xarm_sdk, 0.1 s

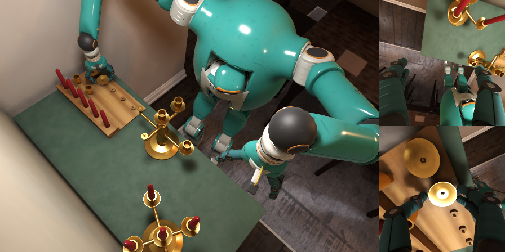R 270 -530 33, -3 1 -100, -84 55 3, 56, tips 0 -37 145, 12 36 146, -12 36 146. L 489 208 442, 0 0 -100, 0 -100 0, 126, tips 0 75 145, 12 -74 147, -12 -74 147. Base. Camera 746 138 1014, -44 -17 -88, -52 85 10
right.set_servo_cartesian([270.0, -530.3, 32.7, 178.0, -0.4, -123.2])
right.set_gripper_position(378)
right.move_thumb(0.0, -37.0, 145.4)
right.move_index(11.5, 36.3, 146.4)
right.move_middle(-11.5, 36.2, 146.4)
left.set_servo_cartesian([489.1, 208.3, 441.8, 179.9, -0.1, 0.1])
left.set_gripper_position(850)
left.move_thumb(0.0, 75.1, 145.4)
left.move_index(11.5, -74.1, 146.5)
left.move_middle(-11.5, -74.1, 146.5)
base.move(0.0, 0.0, 0.0)

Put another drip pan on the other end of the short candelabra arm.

right.set_servo_cartesian([270.1, -530.3, 32.7, 178.0, -0.4, -123.2])
right.set_gripper_position(307)
right.move_thumb(0.0, -31.3, 145.4)
right.move_index(11.5, 30.6, 146.4)
right.move_middle(-11.5, 30.5, 146.4)
base.move(0.1, -0.1, 0.0)
